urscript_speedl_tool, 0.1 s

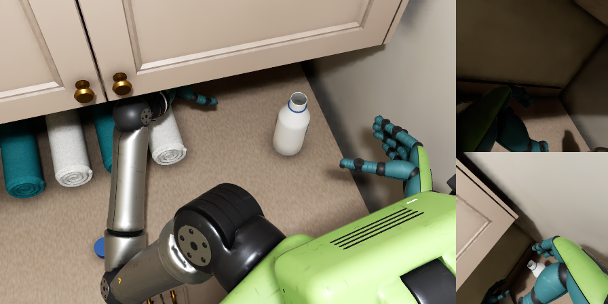R 249 687 420, -77 23 59, 63 14 77, 96, tips 15 -12 123, 21 106 124, 4 106 125, -13 107 122, -28 104 102. L -19 872 675, 82 53 21, 27 -3 -96, 70, tips 15 -4 124, 24 -88 126, 6 -89 125, -10 -41 66, -21 -39 60. Camera 1894, 3 86 50, 100 -3 0

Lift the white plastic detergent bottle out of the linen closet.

speedl(in_tool([0.000, 0.000, 0.000, 0.00, 0.00, 0.00]), a=5) # right
rq_move(0) # right
set_thumb([0.000, 0.000, 0.000]) # right
set_index([0.000, 0.000, 0.000]) # right
set_middle([0.000, 0.000, 0.000]) # right
set_ring([0.000, 0.000, 0.000]) # right
set_little([0.000, 0.000, 0.000]) # right
speedl(in_tool([0.106, 0.101, 0.128, -0.12, -0.30, 0.17]), a=5) # left
rq_move(86) # left
set_thumb([0.000, 0.066, 0.000]) # left
set_index([-0.003, -0.021, -0.001]) # left
set_middle([0.010, -0.002, 0.000]) # left
set_ring([0.000, 0.010, 0.002]) # left
set_little([0.000, 0.000, 0.020]) # left
